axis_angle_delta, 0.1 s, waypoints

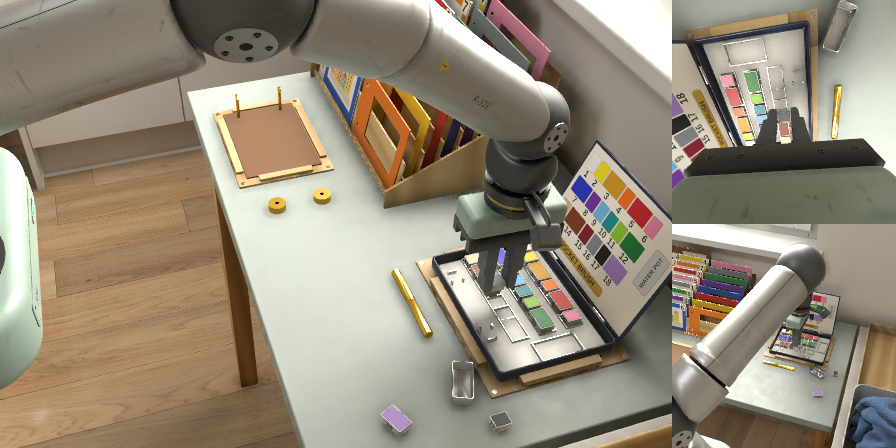R 643 -83 52, -1 0 -100, -100 5 1, 18. Base. Camera 265 -644 726, 23 71 -67, 95 -30 0

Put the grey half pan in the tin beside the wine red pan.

position: 0.5 -0.4 -1.4; rotation: -0.06 -0.19 0.98 2.5; gripper: 1.6
base: 0.0 0.0 0.0
